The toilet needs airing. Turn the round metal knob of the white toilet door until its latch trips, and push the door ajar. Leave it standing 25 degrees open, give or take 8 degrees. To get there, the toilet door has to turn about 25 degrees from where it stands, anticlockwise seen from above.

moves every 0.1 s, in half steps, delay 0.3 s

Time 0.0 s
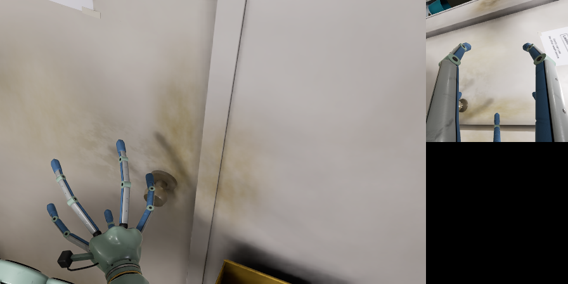C554 R468782432471514595585458532182t500400692i595469692m559581692r441581692l405469692e477725339

hold
R502504499498504501500t500506500i494502500m497495500r503495500l506502500
R504516499496508505500t500512500i489504500m493491500r507491500l511504500
R509530498492514509500t500511500i489503500m493491500r507491500l511503500
R514542502487518512500t500508500i490503500m494491500r506491500l510503500
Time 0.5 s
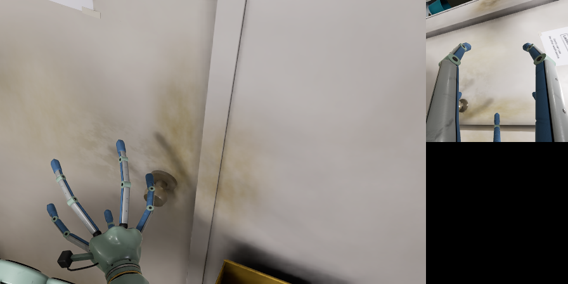C554 R469783432472514595586459531182t500402692i593470692m558580692r442580692l407470692e477725338

R515554506485522514500t500506500i490503500m494491500r506491500l510503500
R517562510485526514500t500505500i490503500m494491500r506491500l510503500
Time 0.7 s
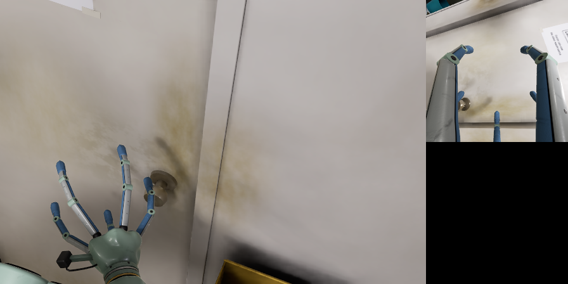C554 R469785432475515596587461529169t500410692i586472692m553573692r447573692l414472692e477726338

R520570513482528513500t500506500i490503500m494491500r506491500l510503500
R519574519482528513500t500507500i490503500m494491500r506491500l510503500
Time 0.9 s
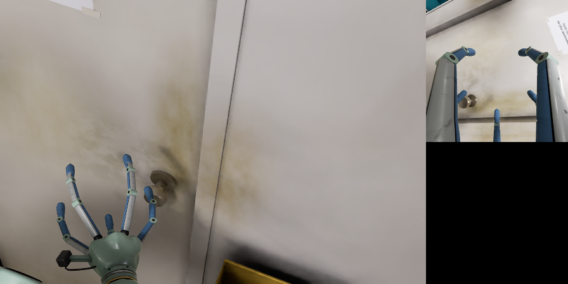C554 R472792433483519597592468523154t500415692i578475692m548567692r452567692l422475692e475730336

R517576523481528511500t500508500i490503500m494491500r506491500l510503500
R521576525481528511500t500508500i489503500m493491500r507491500l511503500
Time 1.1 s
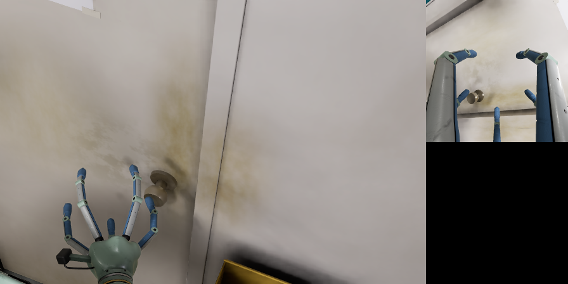C554 R475799434492524597596474515142t500419692i572477692m544561692r456561692l428477692e473734335

R519572523481526511500t500509500i489503500m493491500r507491500l511503500e481534524
R517566523482524509500t500509500i489504500m493491500r507491500l511504500e487526532
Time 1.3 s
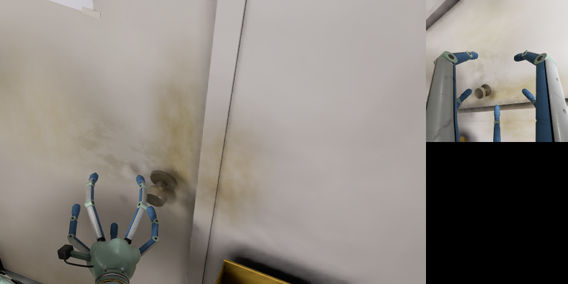C554 R477808436500530596598479506129t500424692i565479692m540555692r460555692l435479692e471739336

R511548519486518505500t500509500i489503500m494491500r506491500l511503500e493518530
R507532512490512503500t500509500i495501500m497496500r503496500l505501500e494512522
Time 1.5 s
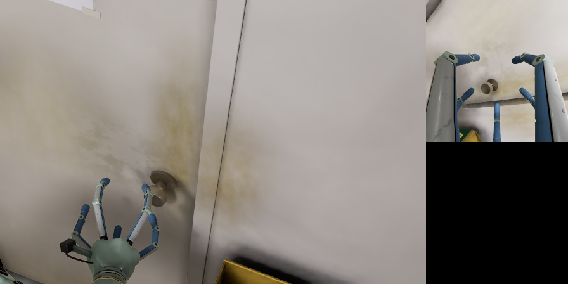C554 R480816439508536593599484498116t500430692i558481692m536549692r464549692l442481692e470743339

R505516506t500510500i496501500m498497500r502497500l504501500e497504512
Rt500510500
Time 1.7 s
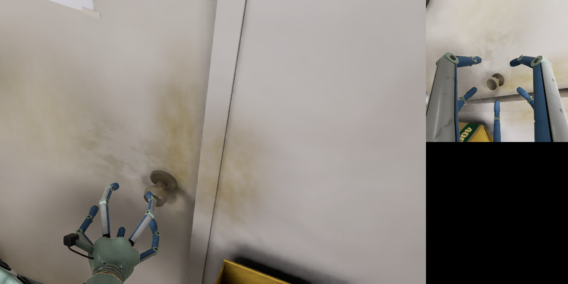C554 R481823441513541590599486492102t500436692i552483692m532544692r468544692l448483692e469746343

R500500500500502500500t500504499i491503499m495493499r505493499l509503499
R500500500t500518497i472509494m483476494r517476494l528509494
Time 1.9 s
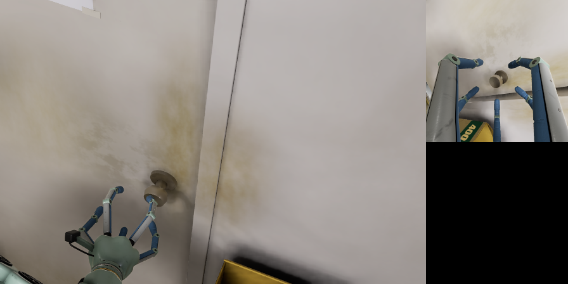C554 R482825442515543589599486490095t500442692i549484692m530542692r469542692l451484692e469746344

Rt500502500i501500500m501501500r499501500l499500500
R509512508497504502500i510497501l490497501
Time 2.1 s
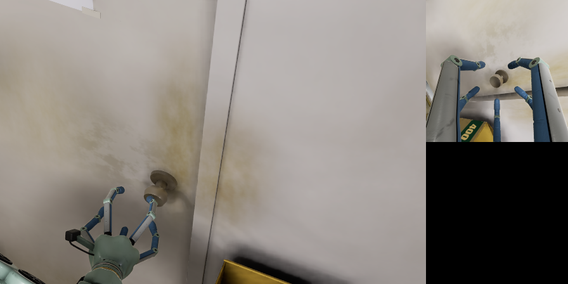C554 R482825442516543589598486489088t500448692i546485692m529540692r471540692l454485692e469746344

R519528523496512505500e505508544
R529544543493522508500e507514580
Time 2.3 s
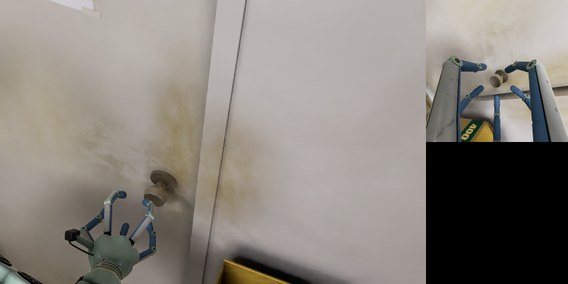C554 R482825442516542589598486489060t500457690i531490689m520527689r480527689l469490689e468747344

R538556559490528507500e502516610
R536552563490526507500e493516615
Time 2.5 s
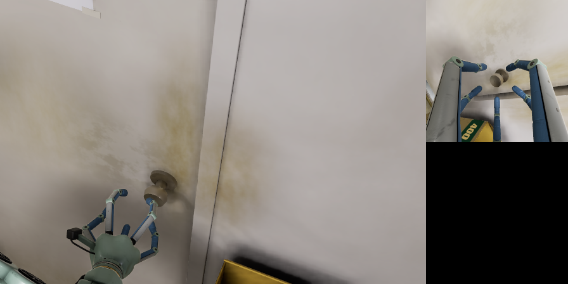C554 R484827444518544588598488485086t500450692i546485691m529540691r471540691l454485691e469747349

R529542553494522505500e489512600
R519526539495516504500e486508572
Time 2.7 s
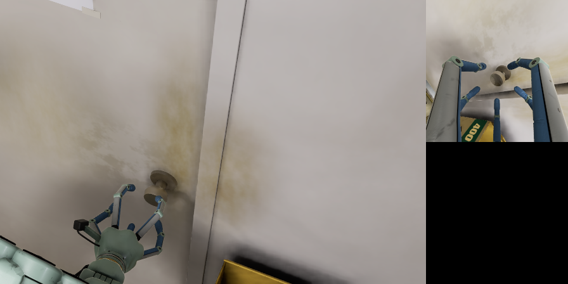C554 R489833450525547585597491477088t500450692i547485691m529541692r471541692l453485691e470749360

R512516526496510501500
R506508515497506500500
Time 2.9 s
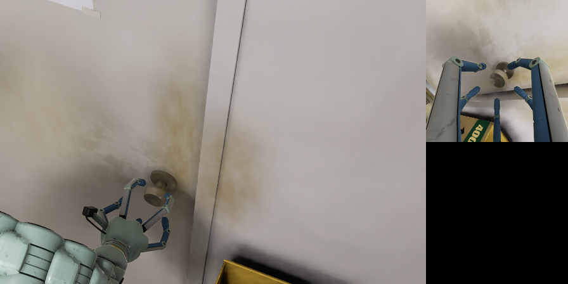C554 R492838456530550581595493470088t500450692i547485691m530541692r470541692l453485691e469750371

R504504505500504500500
hold
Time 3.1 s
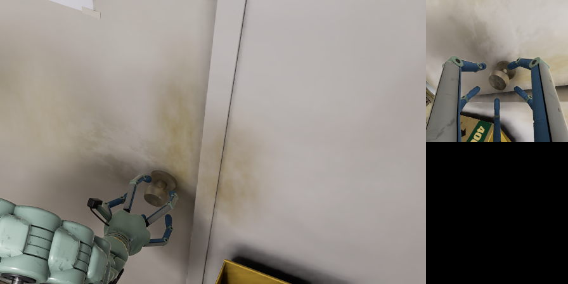C554 R493840458532552579594493467088t500450692i547485691m530541692r470541692l453485691e468751377

hold
R501500502t500501500
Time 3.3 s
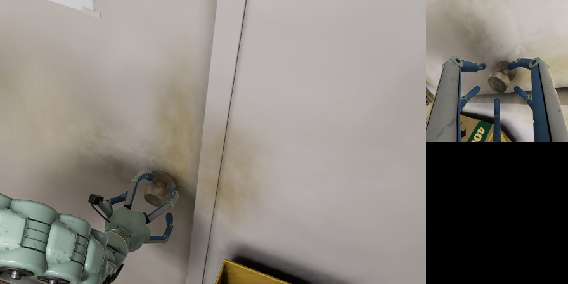C554 R494841459533552579594493465088t500450692i547485691m530541692r470541692l453485691e468751378

R502500503t500506500i494502500m496495500r504495500l506502500
R504502505t500512500i489504500m493490500r507490500l511504500
R502502506t500512500i489504500m493490500r507490500l511504500
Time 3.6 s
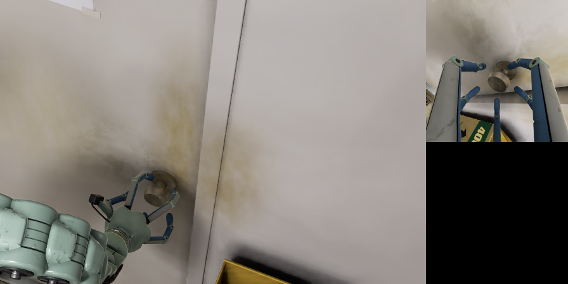C554 R494841459533552579593493465088t500450692i547485691m530541692r470541692l453485691e467751378

R502502506t500512500i489504500m493490500r507490500l511504500
R502502503t500512500i489504500m493490500r507490500l511504500
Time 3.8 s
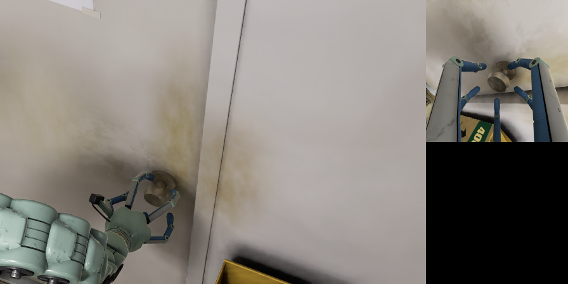C554 R494841459533552579593493465081t500454692i544486691m528538692r472538692l456486691e468751379

Rt500512500i489504500m493490500r507490500l511504500
Rt500500499i501500500m499499500r506491500l510503500
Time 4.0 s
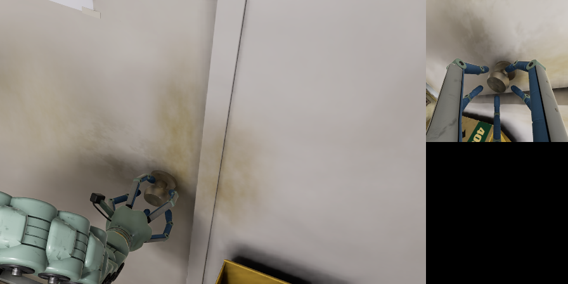C554 R494841460533552579594493465064t500462692i536488691m523531692r477531692l464488691e467751380

Rt500517493i478507492m486480491r512483492l519506493
R501500502498502497500t500534486i455515480m472462479r525465480l539513481
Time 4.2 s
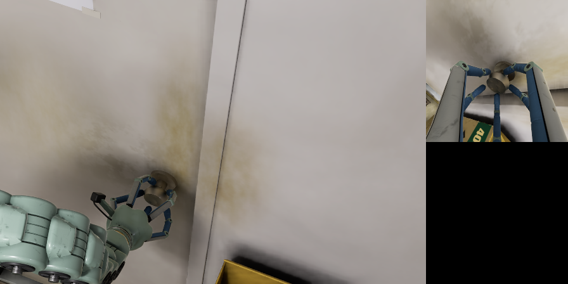C554 R495841461533552579594493465051t500468692i532490692m519526692r482525692l471491691e467751380

R498500501496500488500t500547478i440520466m464450466r534454467l553517468
R497500502492500479500l551516471
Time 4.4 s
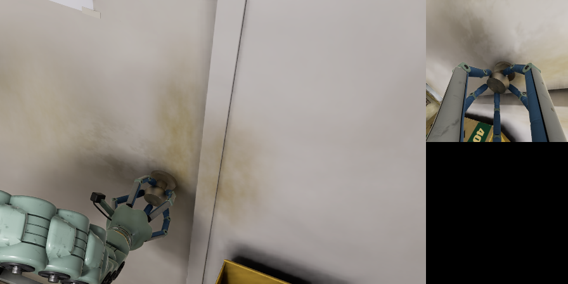C554 R495841460533552579594493465050t500467692i533489692m519526692r483523693l473491692e467751380

R496500501489500471500t500545479m465450467l549515473
R494500502487500465500m465450467r533456469l547515475
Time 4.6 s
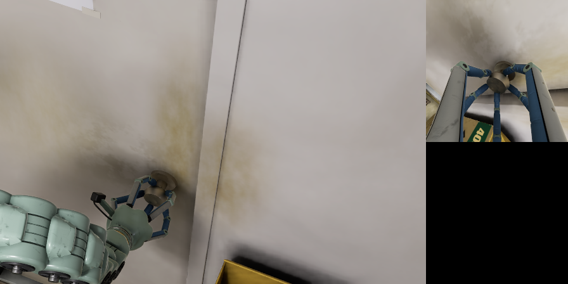C554 R495841460534552578593491465046t500469691i531490691m518525691r484522691l476492690e466752380

R494500502487500462500m465450467r533456469l547515475
R494500502487500462500m465450467r533456469l547514475
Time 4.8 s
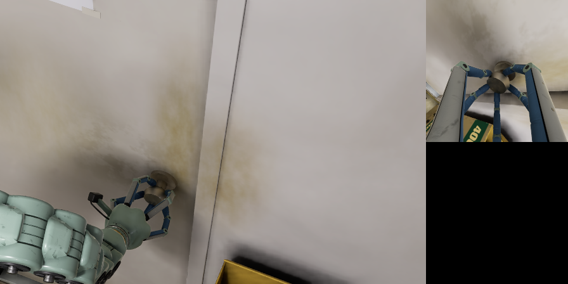C554 R495841460539552576592482466046t500470690i530490691m518525691r484521691l477493689e463752380

R494502502487500462500m466450467r534456469l547514475
R492502503487500465500m466450467r534456469l547514475
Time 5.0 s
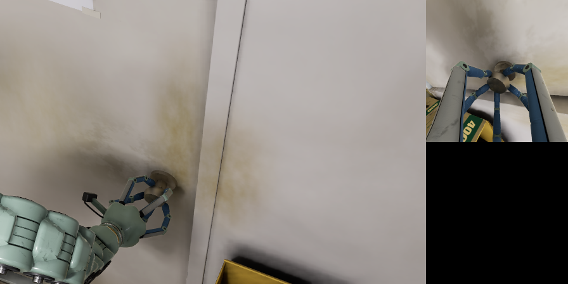C554 R495841461545551573589468467046t500470690i530490691m518525691r484521691l477493689e459754382

R492502503487500465500m466450467r534456469l547514475
R492504503487498465500t500544480m466449467r534456469l547514475
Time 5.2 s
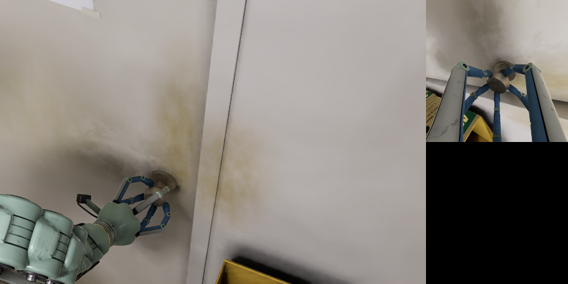C554 R495841461552548571583454469046t500470690i530490691m518524691r484521691l477493689e457757384

R492504503488498467500m466449467r534456469l547514475
R495504504489498471500m466449466r534456468l547514475
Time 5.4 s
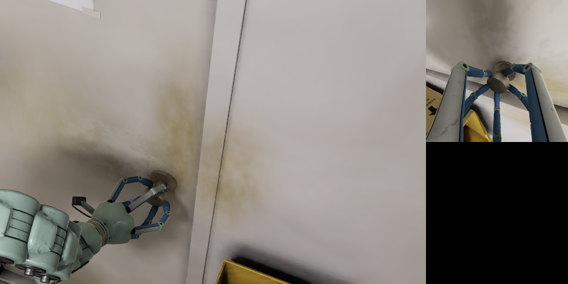C554 R495841460559545568577442472046t500470690i530490691m518525691r484521691l477493689e454759388

R500504510492498479500m466449467r534456469l547514476
R507504520495496486500m466449467r535456469l547513476
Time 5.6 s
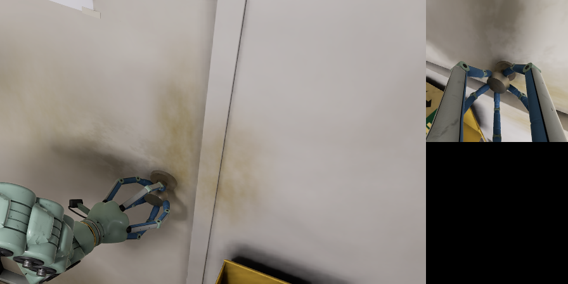C554 R495841460564540566569431475046t500470690i530490691m518525691r484521691l477493689e451762392

R516502535498492494500m467449467r535456469l547513476
R525502551499488498500i441520466m467449467r535457469l547513476
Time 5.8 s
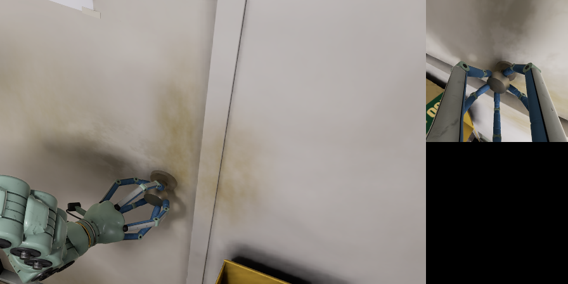C554 R495841460567537565563425478046t500470690i530490691m518525691r484521691l477493689e449763394

R533502565500484500500m467449467r535457469l547513476
R539502576500482500500i441520466m467449467r535457469l546513476
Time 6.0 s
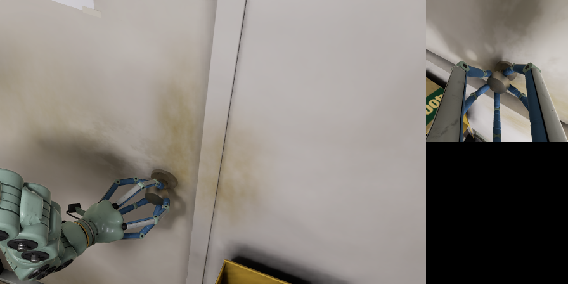C554 R496841463568534565558421481045t500470690i530490691m518525691r484521691l477493689e447764400

R540502585500480500500m467448466r535457469l546513476
R540502587500480500500i441520465m467448466r535457469l546513477
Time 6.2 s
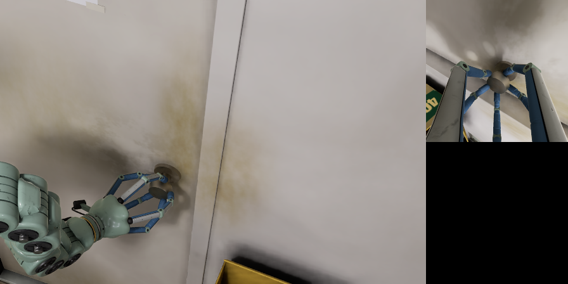C554 R499841468565535568559421484045t500470690i530490691m518524691r484521691l477493689e448763405

R538502591500482500500i440520465m467448466r535457469l546512477
R535502591500482500500i440520465m467448467r535458470l546512477
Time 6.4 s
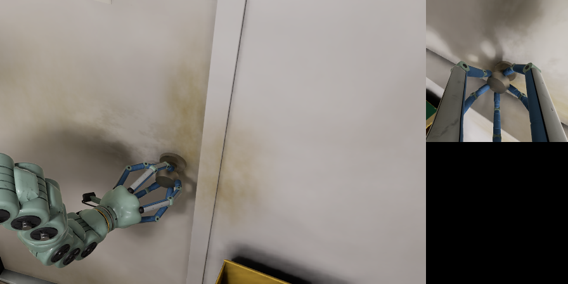C554 R503841477560535572560421488045t500470690i530490691m518525691r485521691l477493689e449764411

R531502586500482500500m467448466r535458470l545512477
R528502581500482500500m467448466r535458470l545512478
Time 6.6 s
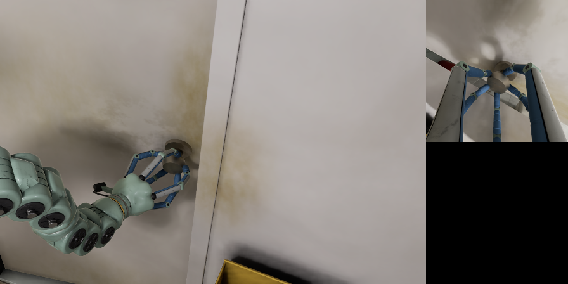C554 R507841487554535577561421493045t500470690i530490691m518524691r485521690l477493689e450766417

R524502572500484500500i440520464m467448466r535458470l545512478
R522502563502486499500i440520464m468448466r535458470l545512478
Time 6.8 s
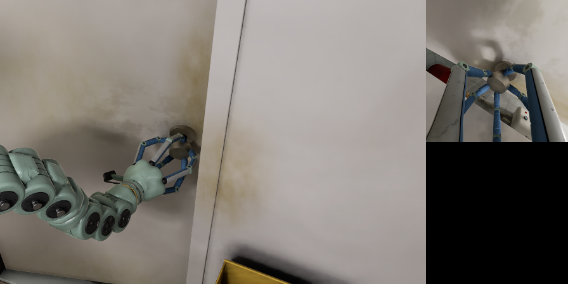C554 R510841498549535580561421497045t500470690i530490691m518524691r485521691l477493689e451769421

R518504551502488499500i439520464m468448466r535458470l545512478
R516502538500492500500m468447466r535458470l544511478
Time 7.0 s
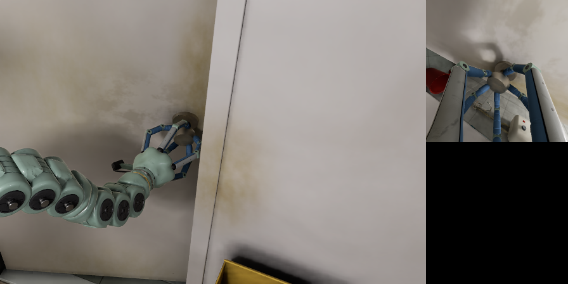C554 R512841507543535583562421501045t500470690i530490691m518524691r485521691l477493689e453772424

R512502523500494500500i439520463m468447466r535459470l544511478
R511502512i439521463m468447466r535459470l544511479
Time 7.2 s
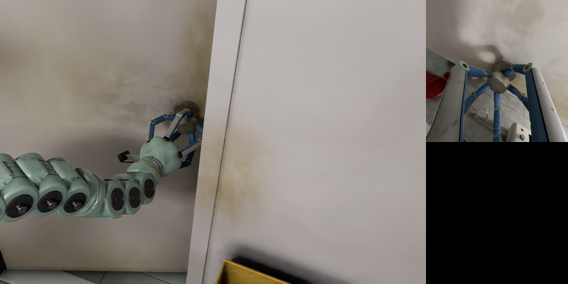C554 R513841514539535585561421504045t500470690i530490691m518524691r485521691l477493689e455776425

Rm468447466r535459470l544511479
Rm468447466r535459470l544511479
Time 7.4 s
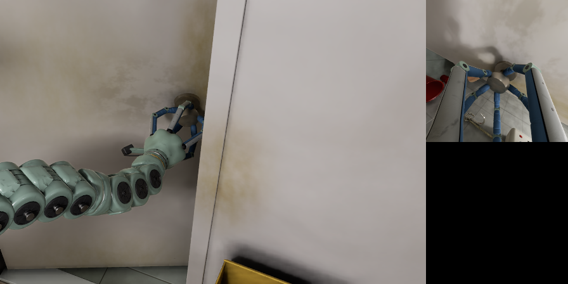C554 R513841519536535586561421506045t500470690i530490691m518524691r485521691l477493689e457778425

Ri439521463m468447466r535459471l544511480
Ri439521463m468447466r535459471l544511480
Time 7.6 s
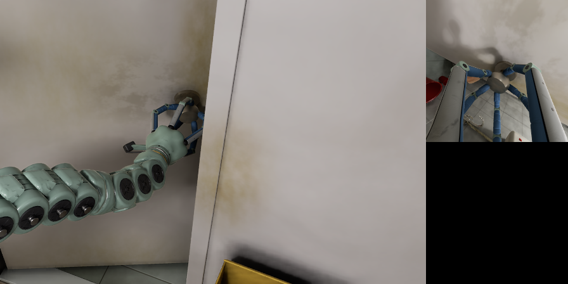C554 R514841520535535587561421507045t500470690i530490691m518524691r485521690l477493689e457779425

Rt501534486i451516475m475458477r528468480l534508486
Rt500512497i482506495m491484495r510488495l512503497
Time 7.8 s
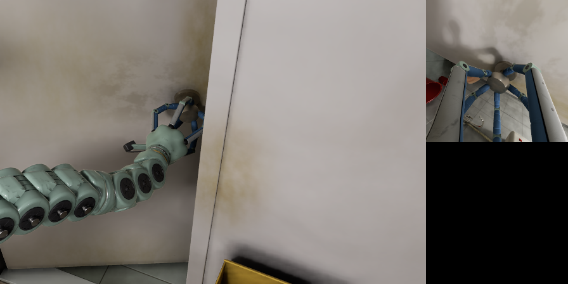C554 R514841520535535587561421507046t500469691i531490691m518525691r484522691l477492689e457779425

R510502493t500499500i501500500m500500501r500501500l499500500
R508502491t500499500m501501500r499501500
R506500491t500499500i501500500m501501500r499501500l499500500
R504500492t500499500i500500499m501501499r499502500l498499500
R502498489t500495499i502499499m503504499r496506500l492498500
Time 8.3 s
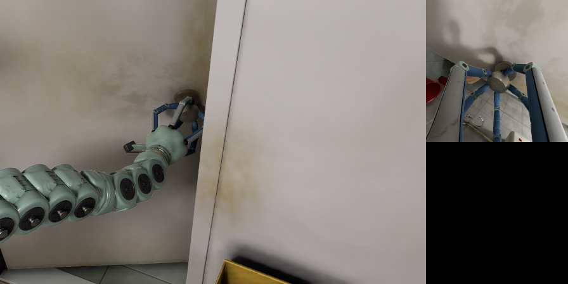C554 R514841520535535587561421506050t500467691i534489692m519527692r484523691l476492689e457779425

R496494478t500487500i508497499m506509500r491512500l485495501
R488488467t500485501i512496500m508511501r490514501l482494502
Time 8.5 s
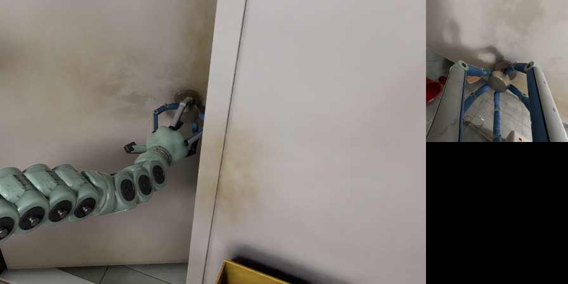C554 R514841519536535587561421506051t500466691i536488692m520527692r483523691l476492689e457779425

R472482449t500491501i509497500
R457480432i503499500m503504500r496505500l493498501
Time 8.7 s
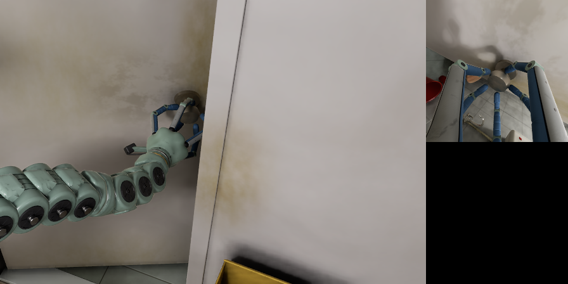C554 R514841517536534587561421506063t500460690i539487691m523531691r479529691l468490690e457777424

R446474423
R440476420e509438441
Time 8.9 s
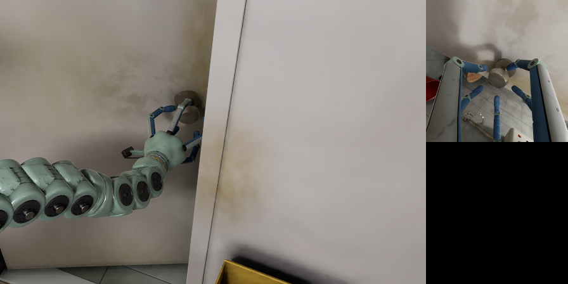C554 R511839512536534587561421506082t500451691i547485691m528538692r473537692l457486691e456772423

R444480427e515450436
R454482442l499500500
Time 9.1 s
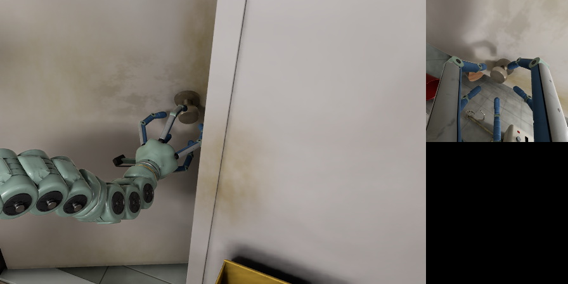C554 R506836503536534587561421506084t500451691i547485691m528539692r472539691l455485691e455764418

R469488461
R479494475
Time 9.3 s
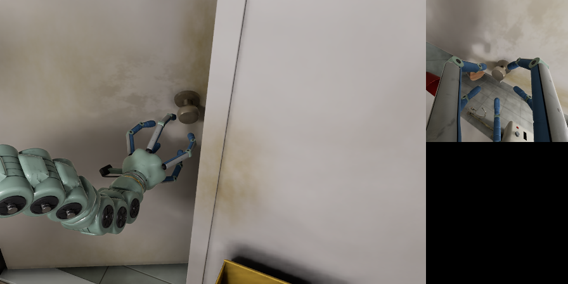C554 R499834495537535586561421506084t500451691i547485691m528539692r472539691l455485691e456759412

hold
R498498497
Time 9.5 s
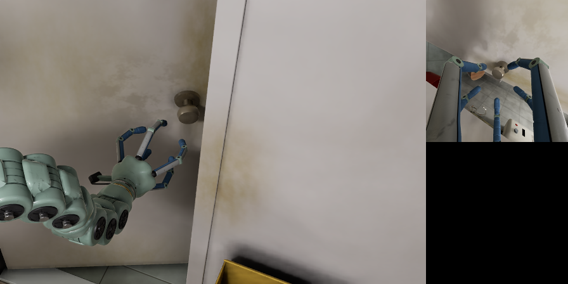C554 R495833491536535586561421506084t500451691i547485691m528539692r472539691l454485691e456756407

hold
hold
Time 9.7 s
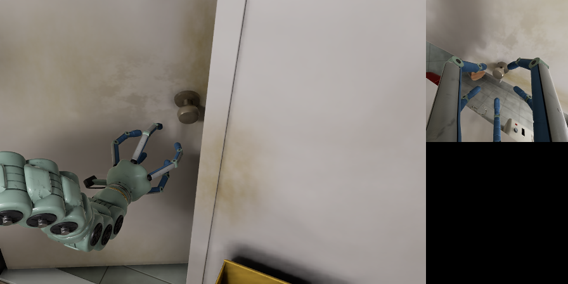C554 R494832489536535587561421506084t500452691i547485691m528539692r472539691l454485691e457756405

hold
R500500500
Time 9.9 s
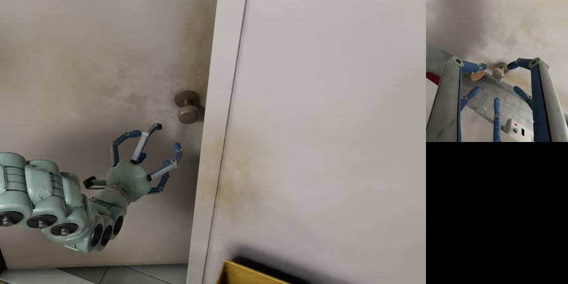C554 R494832489536535587561421506084t500452691i547485691m528539692r472539691l454485691e457756405

hold
hold
